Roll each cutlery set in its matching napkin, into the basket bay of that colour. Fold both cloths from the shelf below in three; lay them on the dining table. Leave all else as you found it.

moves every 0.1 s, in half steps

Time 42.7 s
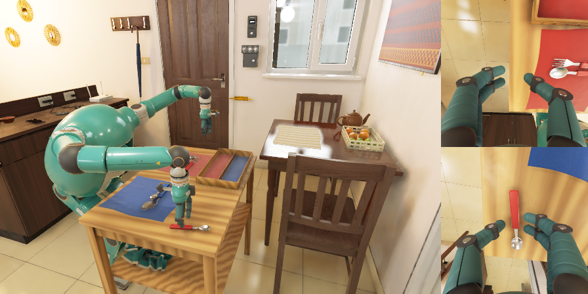C523 R467634418500600500510500599030t500476646i512523647m488523646e392573412 L477618592500600500469500405031t500525645i512477647m488476647e429567649

R502520502
R502524500
R502522500
R500518500500500498500
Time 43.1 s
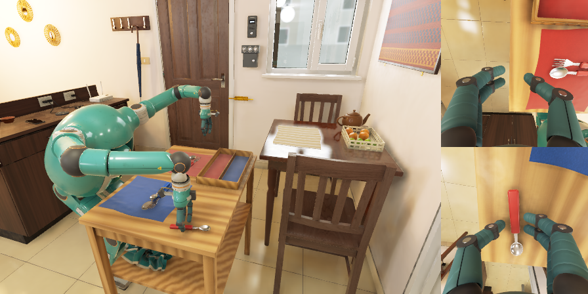C523 R467639418500600500510500599030t500476646i512523647m488523646e393576412 L477618592500600500469500405031t500525645i512477647m488476647e429567649

R500512500
R500508500
hold
hold
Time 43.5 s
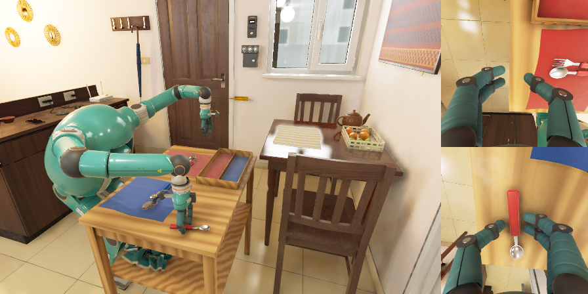C523 R467641419501600500511500599030t500476646i512523647m488523646e392576412 L477618592500600500469500405031t500525645i512477647m488476647e429567649

Rt500504500i500496500m500496500
Rt500505500i500495500
Rt500505500m500495500
Rt500505500i500495500m500495500
Rt500505500i500495500m500495500
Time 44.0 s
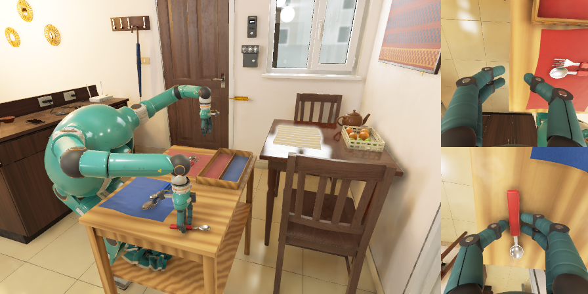C523 R467641419501600500511500599020t500481646i512518647m488518646e392576412 L477618592500600500469500405031t500525645i512477647m488476647e429567649

Rt500505500i500495500m500495500
Rt500505500i500495500m500495500
Rt500503499i500498499m500498499
Rt500509496i500494497m500494497
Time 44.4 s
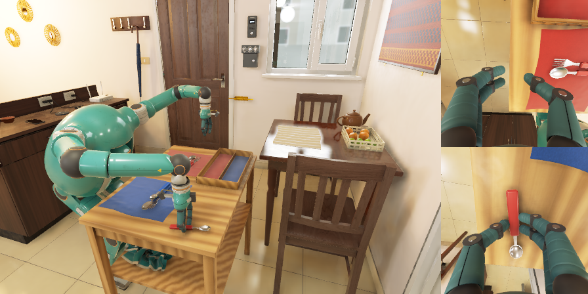C523 R467641419501600500511500599015t500483646i512515647m488515647e392576412 L477618592500600500469500405031t500525645i512477647m488476647e429567649

Rt500515493i500490495m500490495
Rt500516492i500488495m500488495
Rt500516493
hold
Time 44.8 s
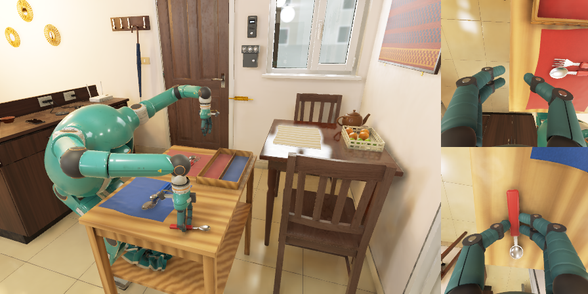C523 R467641419501600500510500599012t500485645i512515646m488515646e392576412 L477618592500600500469500405031t500525645i512477647m488476647e429567649

Rt500515494
hold
hold
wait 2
R500490500e500488502 Le500502500
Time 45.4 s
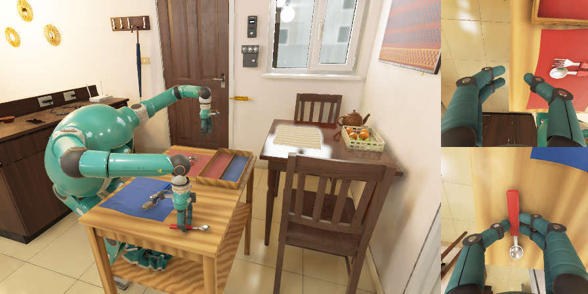C523 R467641419501600500510500599013t500485645i512515646m488515646e392576412 L477618592500600500469500405031t500525645i512477647m488476647e429567649

R498478504500498502500
R495462514500490502500
R492454531500482500500
R488458555500476500500
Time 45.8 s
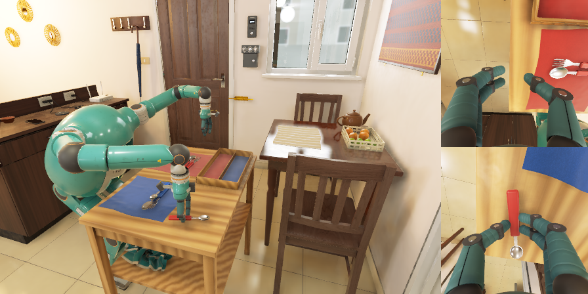C523 R466632424500600500501500600013t500485645i512515646m488515646e392572412 L477618592500600500469500405031t500525645i512477647m488476647e429567649

R484470577500470502500
R485480591500466500500
R487484595500466500500e511484513
R487488595502468502500e518482519
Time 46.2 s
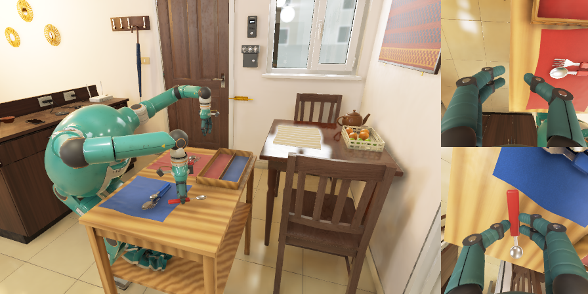C523 R462628444500600499476501597013t500485645i512515646m488515646e393569414 L477618592500600500469500405031t500525645i512477647m488476647e429567649

R487490595502468502500
R487494595500470500500
R490496597500470500500
R491496595502468500500
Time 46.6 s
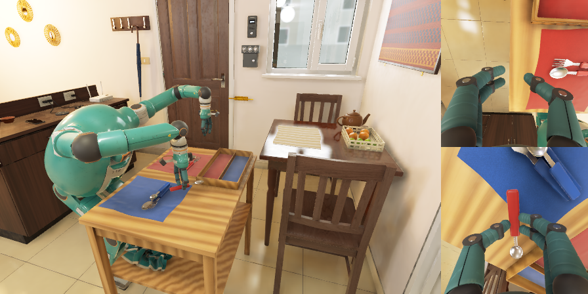C523 R460627465500600500453500588013t500485645i512515646m488515646e399568419 L477618592500600500469500405031t500525645i512477647m488476647e429567649

R489498595502468500500e535494537
R489500595500470500500e537494543
R490502597500470500500e538494547
R492502597502470500500
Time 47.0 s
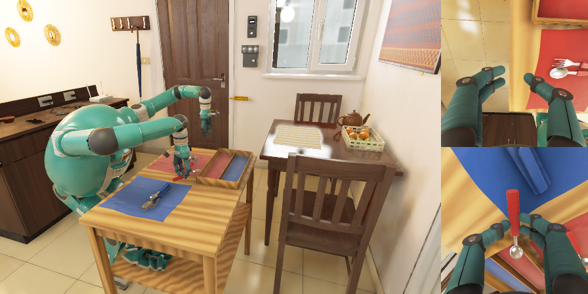C523 R457627486500600499434501575013t500485645i512515646m488515646e407566428 L477618592500600500469500405031t500525645i512477647m488476647e429567649

R492502597502470500500
R492504597500472500500
R493504595500472500500
R493506595502470500500e534498570
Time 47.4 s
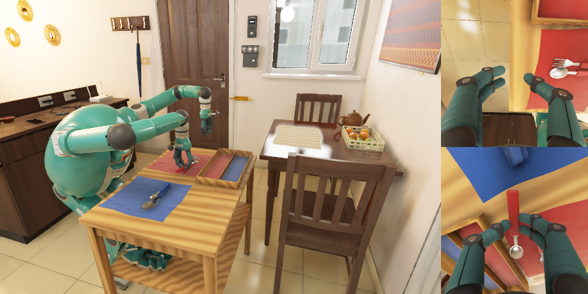C523 R455628508500600500419500558013t500485645i512515646m488515646e415567442 L477618592500600500469500405031t500525645i512477647m488476647e429567649

R493508595502470500500
R493512595500470500500
R495516593500472500500
R498526576502474500500
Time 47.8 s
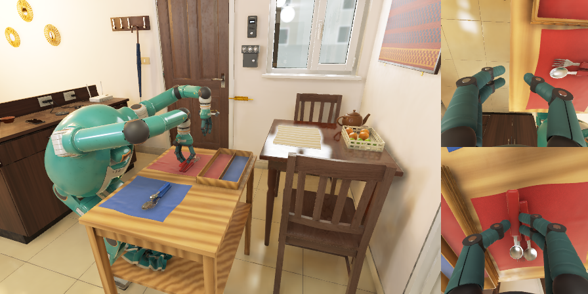C523 R454630526500600499409500541013t500485645i512515646m488515646e422569459 L477618592500600500469500405031t500525645i512477647m488476647e429567649

R500534556502480500500
R501532532502488500500
R501526512500494498500e503508510
R500514502
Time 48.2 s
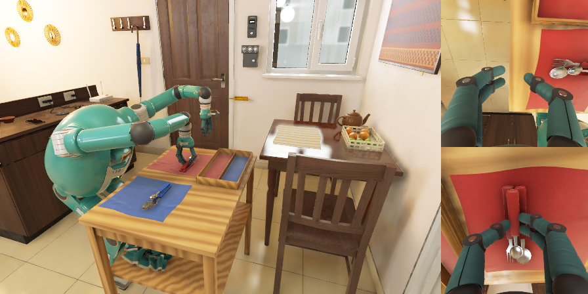C523 R454637534500600500405500531013t500485645i512515646m488515646e424573466 L477618592500600500469500405031t500525645i512477647m488476647e429567649

hold
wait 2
R500500500t500508497i500494498m500494498
Rt500501500i500499500m500499500
R500502500500500502500t500499500i500502500m500502500
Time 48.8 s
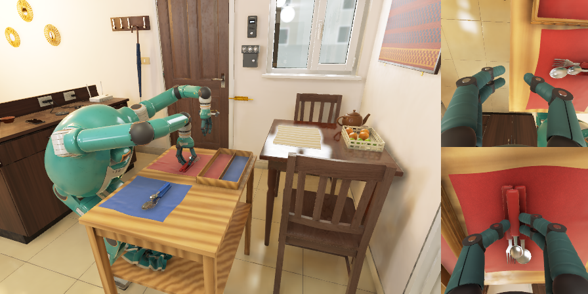C523 R454638534500600500405500531015t500484646i512515646m488516646e424573466 L477618592500600500469500405031t500525645i512477647m488476647e429567649

Rt500497500i500503500m500503500
R502502500t500497500i500504500m500504500
Rt500492500i500507500m500507500
hold
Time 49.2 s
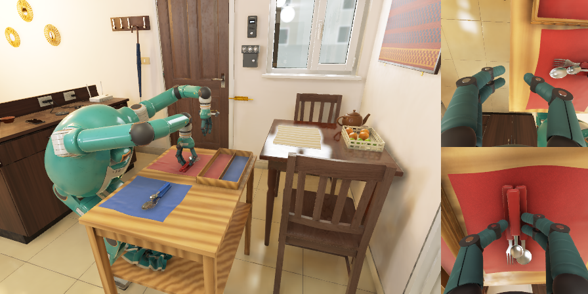C523 R454638534500600500405500531025t500478646i512521646m488521646e424573466 L477618592500600500469500405031t500525645i512477647m488476647e429567649

Ri500505500
hold
Rt500499500m500501500
R500498500t500496500i500504500m500504500
R500490500500502500500t500495500i500505500m500505500
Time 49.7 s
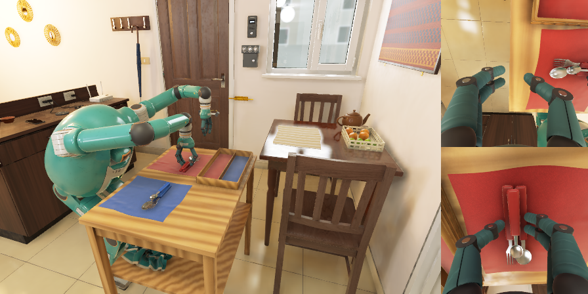C523 R454638534500600500405500531033t500474646i512525647m488524646e424573466 L477618592500600500469500405031t500525645i512477647m488476647e429567649

R500478498500504500500
R502460494500510500500
R503448488500516500500
R506448475500526500500
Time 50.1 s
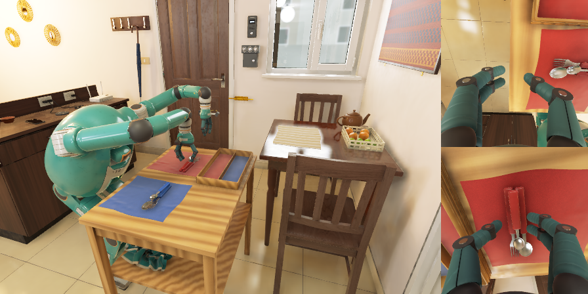C523 R454630533500600500407500538041t500470646i512529647m488528646e423569465 L477618592500600500469500405031t500525645i512477647m488476647e429567649

R509456463500532500500e488472471
R512468453500534500500e488472469
R514478451500534500500
R516484447500534500500
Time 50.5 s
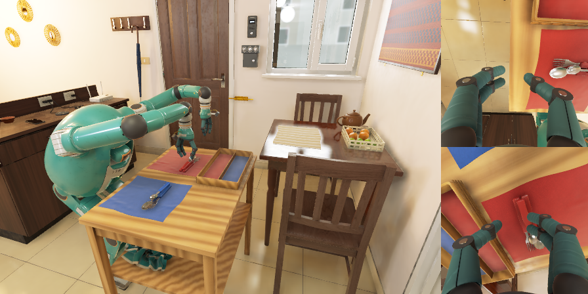C523 R457622524500600500420500560042t500470646i512529647m488529646e420564458 L477618592500600500469500405031t500525645i512477647m488476647e429567649

R516490447500532500500
R514494451500530500500
R511498457500526500500
R508498469500518500500
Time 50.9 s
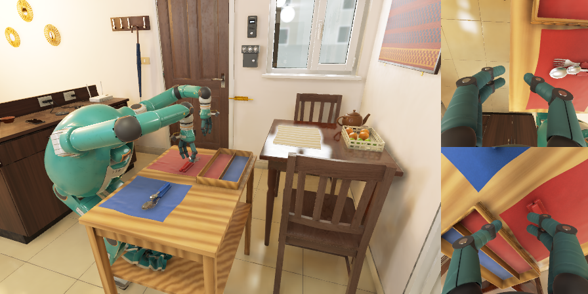C523 R460620513500600501436500577042t500470646i512529647m488529646e418564450 L477618592500600500469500405031t500525645i512477647m488476647e429567649

R505500482498510500500
R504500494498504500500
hold
hold
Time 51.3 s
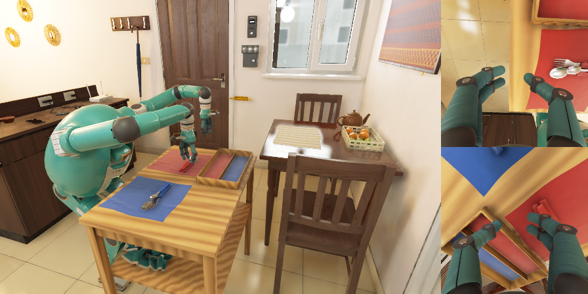C523 R461620510500600500440500580042t500470646i512529647m488529646e417564449 L477618592500600500469500405031t500525645i512477647m488476647e429567649

hold
B499499500
B497494500
B493488500
B489482500
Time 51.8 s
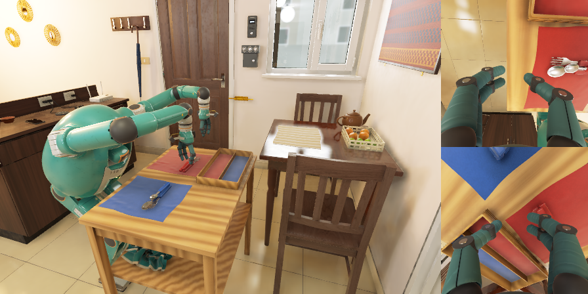C523 R458620508500600500440500580042t500470646i512529647m488529646e415564447 L474618589499600500469500405031t500525645i512477647m488476647e427567647

B485476500
B483472500
B481469500
B480467500
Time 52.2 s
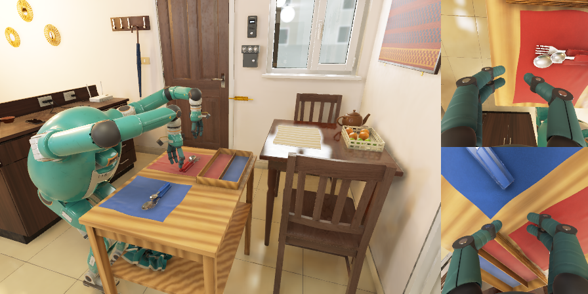C523 R447620498500600500440500580042t500470646i512529647m488529646e405564438 L462618579500600500469500405031t500525645i512477647m488476647e416567637

B479466500
B480466500
B481468500
B483471500
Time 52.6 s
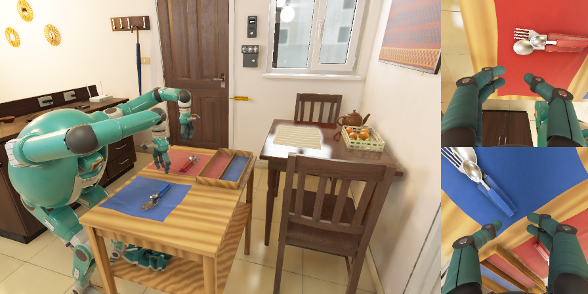C523 R433620486500600500440500580042t500470646i512529647m488529646e392564426 L449618568500600500469500405031t500525645i512477647m488476647e403567626

B485475500
B488480500
R500500500 B491486500
B495492500
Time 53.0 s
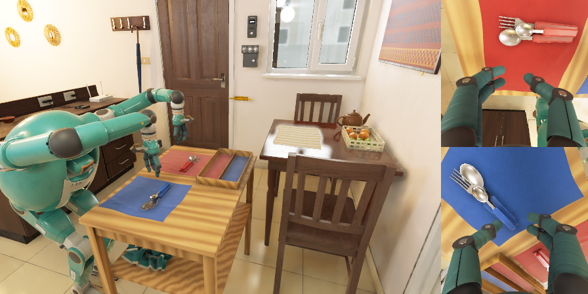C523 R426620480500600500440500580042t500470646i512529647m488529646e383564419 L442618561500600501469500405031t500525645i512477647m488476647e395567619

hold
hold
R504500496500504500500 L503502492t500503500i500497500m500498500
R503500488500508500500 L504500476t500506500i500494500m500495500
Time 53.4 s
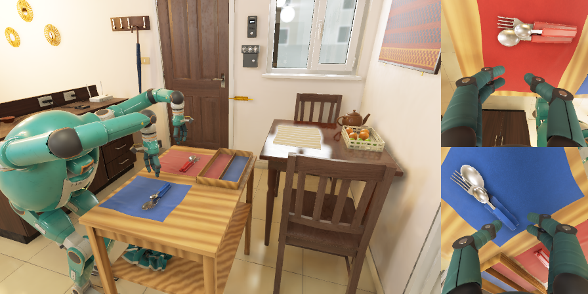C523 R427620479500600500441500581042t500470646i512529647m488529646e383563418 L443618560500600500469500405033t500526645i512475647m488476647e395567618

R506500475500514500500 L508498453t500505500i500495500m500495500
R511502465500520500500 L515500437
R515504457500526500500 L520504420
R516504451500530500500 L519506408
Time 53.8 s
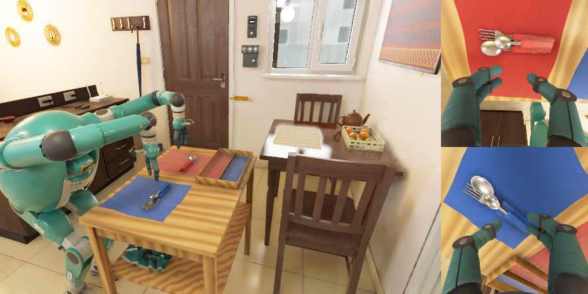C523 R429621473500600500453500588042t500470646i512529647m488529646e381564414 L445618548499600500469500405042t500530645i512471647m488471647e405569609

R518504448500532500500 L519506404
R518504448500532500500 L519506406e548502426
R518506450500530502500 L519508406
R518506450500530500500e491498483 L519508406
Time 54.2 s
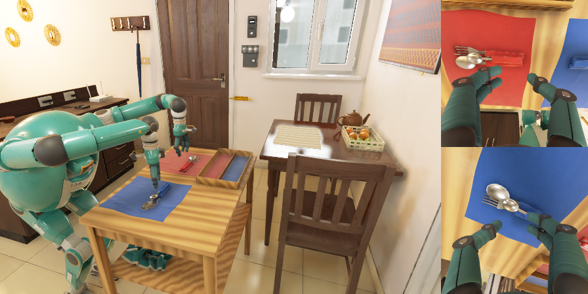C523 R433622460500600500478499598042t500470646i512529647m488529646e379565409 L450620524499600501469500405042t500530645i512471647m488471647e416570592

R518506452498530500500 L519514406
R518508450498532500500 L517518406498500498500
R520514452500532500500 L517522408
R522518452500530500500 L517526410
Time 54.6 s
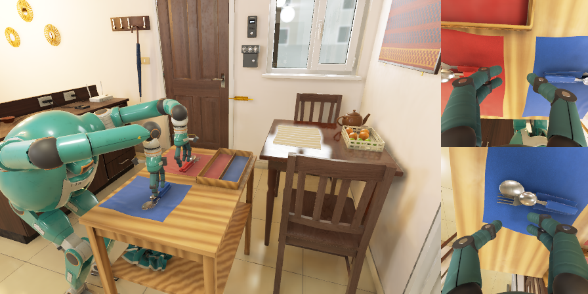C523 R438624449500600500502500600042t500470646i512529647m488529646e377566406 L454625503500600500469500405042t500530645i512471647m488471647e423573573

R520528450500530500500 L515530411
R520534452500530498500 L515534413
R521536456500528498500 L514532421
R517534463500524500500 L511530433
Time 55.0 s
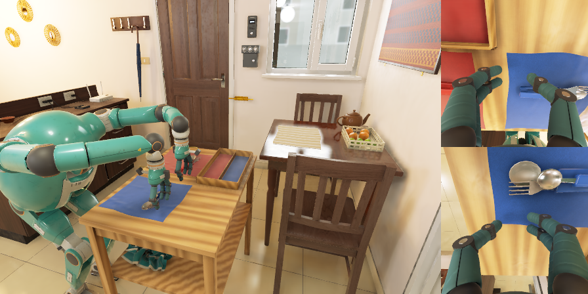C523 R442631439500600500524500597042t500470646i512529647m488529646e377570403 L458632485500600500469500405042t500530645i512471647m488471647e425577554

R512524473500516500500 L508520453
R507514485498510500500e498500500 L504512474
R504506494 L501506490
L500502498
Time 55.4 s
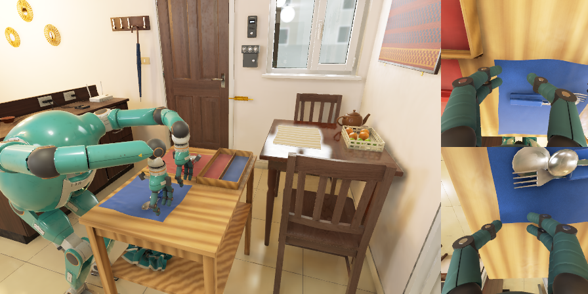C523 R444634436500600500531500595042t500470646i512529647m488529646e377572403 L458634480500600500469500405042t500530645i512471647m488471647e425579547

hold
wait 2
R500502502 L502504500
R500506502 L502510500
R502514502 L502518502
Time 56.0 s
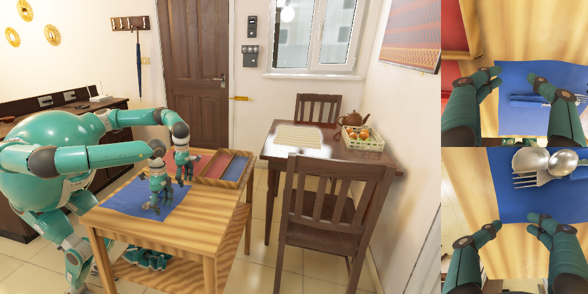C523 R444635436500600500530500595042t500470646i512529647m488529646e377572403 L459635480500600500469500405042t500530645i512471647m488471647e425579547

R502520504502500498500 L502522504
R502522504 L504526504
R502520502 L504526504
R502516504 L502518502
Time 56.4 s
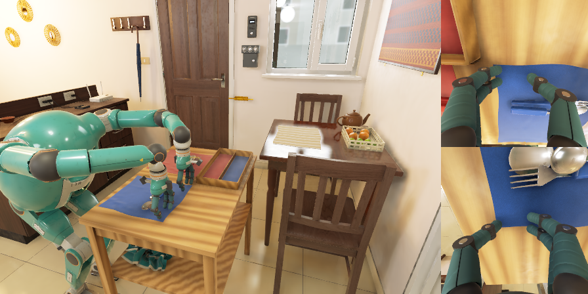C523 R444639437501600500530499595042t500470646i512529647m488529646e377574403 L459641480500600500469500405042t500530645i512471647m488471647e425582547

R502510502 L502510500
hold
L500502500
hold
hold
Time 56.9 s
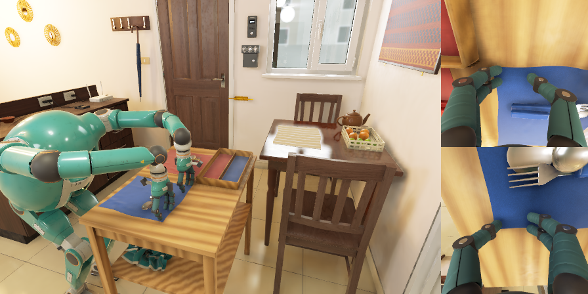C523 R445641437501600501530499595042t500470646i512529647m488529646e378575403 L460642480500600500469500405042t500530645i512471647m488471647e425583547

hold
hold
R498500500
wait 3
L500502500
R500504500 L500504500
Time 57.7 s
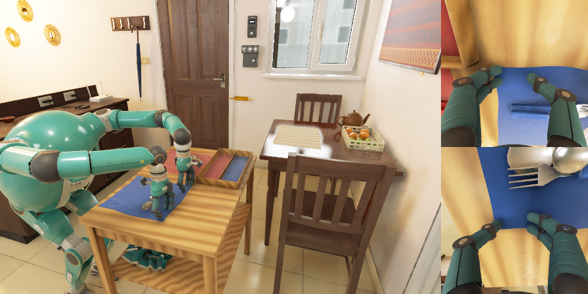C523 R444641437501600500531499595042t500470646i512529647m488529646e378575403 L460642480500600500469500405042t500530645i512471647m488471647e425583547

R500506500 L498506500
R500506500 L500506500
R500508500 L500506500
L500506498
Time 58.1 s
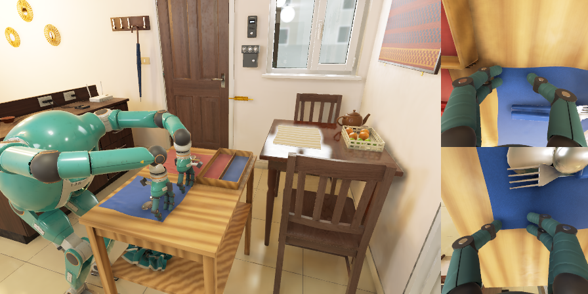C523 R445641437501600500531499595042t500470645i512529646m488528646e378575403 L459643481500600500469500405042t500530645i512471647m488472647e425583547

hold
Rm500501500 L500508500
hold
Lm500499500
hold
Rm500501501
Li500499500
R500506500t500505500i500495500m500496500 L500506498t500495500i500505500m500504500
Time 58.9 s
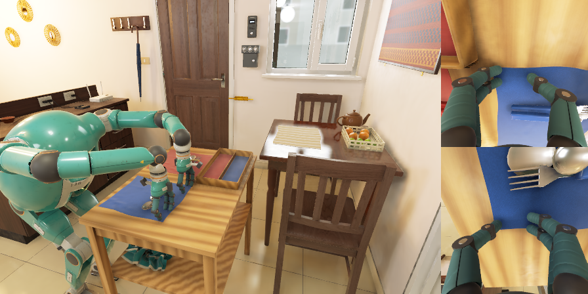C523 R445641437501600500531499595042t500470645i512529646m488528647e378575403 L459643480500600500469500405042t500530645i512471646m488471646e425583547

R500506502m500495500 L500506496
R502508504 L500506494
R502506504t500505500i500495500m500495500 L500508496t500495500i500505500m500504500
R502506504t500505500i500496500m500495500 L500506496t500495500i500504500m500504501
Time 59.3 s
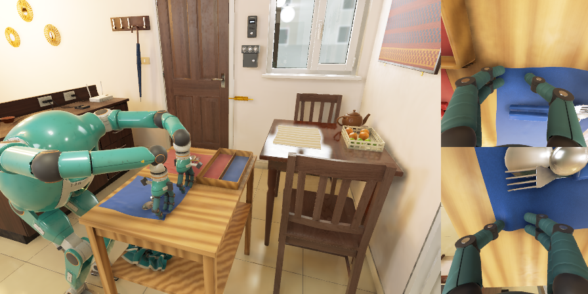C523 R445641438501600500530499595031t500475645i512523646m488525647e378575403 L459643480500600500469500405033t500526646i512477646m488475646e425583546

R502508504i500496500m500495500 L500506496t500495500i500504500
R502508504t500505500i500495500m500495500 L500508496t500495500i500504500m500504500
Rt500504500m500495500 L498508494t500495500i500504500m500505500
R500506504t500504500i500496500m500495500 L498508494t500495500i500504500
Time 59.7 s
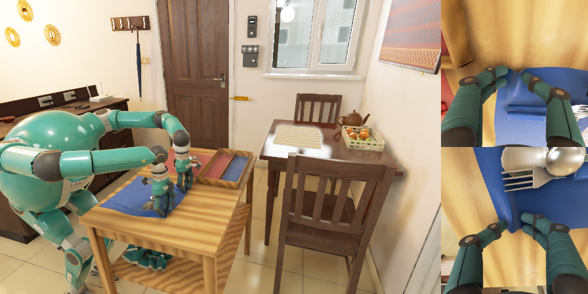C523 R445641439501600501531499595022t500480645i512519646m488520647e378575404 L459643478500600500469500405023t500520646i512481646m488480646e425583546

R502508504t500504500i500495500m500495500 L500506496t500495500i500504500m500504500
R502508504t500504500m500495500 L500506496t500495500i500504500m500504500
R500508504t500504500i500495500m500495500 L500508496t500495500i500504500m500504500
R500508504t500504500i500495500m500495500 L500506496t500495500i500504500m500504500
